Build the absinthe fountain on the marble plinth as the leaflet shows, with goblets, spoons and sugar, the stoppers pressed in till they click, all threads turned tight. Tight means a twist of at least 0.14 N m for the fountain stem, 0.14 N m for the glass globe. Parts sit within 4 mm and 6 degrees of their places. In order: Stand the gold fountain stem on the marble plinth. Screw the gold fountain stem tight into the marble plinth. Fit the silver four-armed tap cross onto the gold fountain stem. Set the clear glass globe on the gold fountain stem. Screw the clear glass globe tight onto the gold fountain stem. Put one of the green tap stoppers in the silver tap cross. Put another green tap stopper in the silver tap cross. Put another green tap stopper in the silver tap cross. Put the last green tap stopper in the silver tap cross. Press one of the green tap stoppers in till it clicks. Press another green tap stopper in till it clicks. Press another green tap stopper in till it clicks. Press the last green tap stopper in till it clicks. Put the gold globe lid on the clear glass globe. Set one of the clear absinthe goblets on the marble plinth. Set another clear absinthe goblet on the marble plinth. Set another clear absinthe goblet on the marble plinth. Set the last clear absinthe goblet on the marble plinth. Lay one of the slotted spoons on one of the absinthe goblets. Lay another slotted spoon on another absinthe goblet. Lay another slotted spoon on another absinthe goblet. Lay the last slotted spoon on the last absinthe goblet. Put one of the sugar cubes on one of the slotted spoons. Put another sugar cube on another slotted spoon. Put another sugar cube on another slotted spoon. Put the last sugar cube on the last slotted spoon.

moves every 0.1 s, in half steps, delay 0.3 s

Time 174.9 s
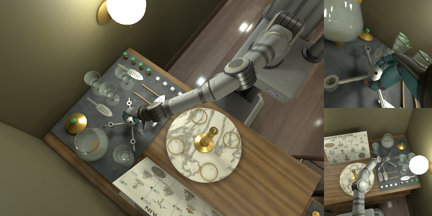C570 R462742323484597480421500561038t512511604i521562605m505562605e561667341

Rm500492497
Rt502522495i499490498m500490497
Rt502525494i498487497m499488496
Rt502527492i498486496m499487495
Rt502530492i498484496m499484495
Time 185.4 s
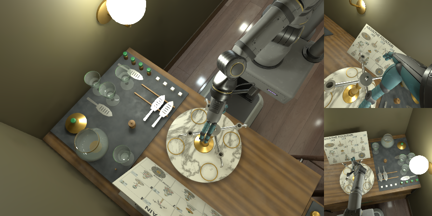C570 R540682302518597486444499417080t513469589i518611589m503611590e598605379

B510448500
B511442499
B512439499
B511439500
B511442500
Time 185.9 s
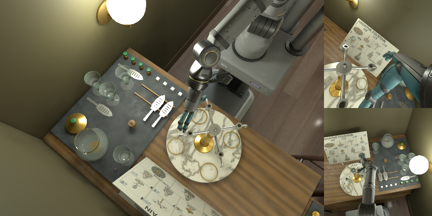C570 R521682312518597486444499417080t513469589i518611589m503611590e582605387

B509449500
B508458500
B506469500
B503482500
hold
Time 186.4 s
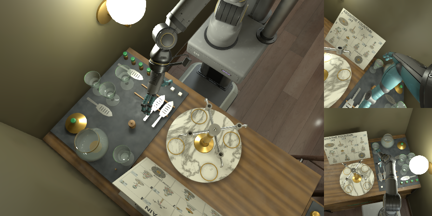C570 R493682327519597486444499417080t513469589i518611589m503611590e553605402

hold
hold
hold
hold
hold
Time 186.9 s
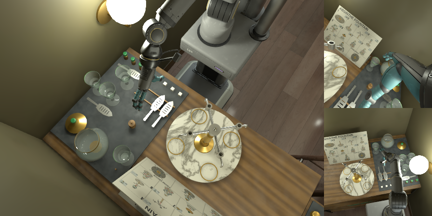C570 R488682329518597486444499417080t513469589i518611589m503611590e545605406

hold
R480502487503502508500t500504504i500495504m500495504
R458506472511504518500t500503503i500497502m500498501
R431514454517502529500t500511508i500492505m500495502
R414522441520500537500t500502502i500498502m500498502
R400532431522496541500t500507504i500494503m500497502
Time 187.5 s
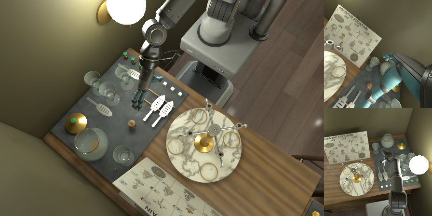C570 R487682329517598486443499418080t513470590i518610590m503610591e545605405

R394538426522492544500t500496497i500501500m500500501
R389542423522488547500t500502501i500496502m500498501
R384544422521486546500t500513506i500490505m500494502
R382542422519484547500t500501500i500499500m500500501
R379538425518484546500t500494497i500506498m500502500
